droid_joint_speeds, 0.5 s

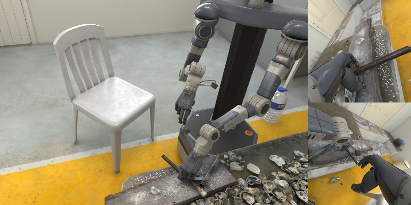R joints 64 9 -84 122 -4 -89 21, 410 -139 204, -2 0 -100, 100 0 -2, 62, tips 15 8 124, 24 86 125, 6 85 125, -10 40 66, -21 39 60. L joints -21 37 -14 41 -9 -40 26, 608 -43 32, 5 -1 -100, -97 24 -5, 17, tips 16 -24 107, 17 -69 108, 6 -44 74, -10 -40 66, -21 -39 60. Torso joints 332. Camera 1341 105 1021, -72 -32 -61, -45 89 5

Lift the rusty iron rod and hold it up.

[0.00, 0.00, 0.00, 0.00, 0.00, 0.00, 0.00, 0.34, 0.000, 0.000, 0.000, 0.000, 0.000, 0.000, 0.000, 0.000, 0.000, 0.000, 0.000, 0.000, 0.000, 0.000, 0.000, -0.01, 0.01, 0.00, -0.07, -0.01, 0.04, 0.02, 0.82, 0.002, -0.001, 0.000, 0.000, 0.000, 0.000, 0.000, 0.000, 0.000, 0.000, 0.000, 0.000, 0.000, 0.000, 0.000, 0.000]
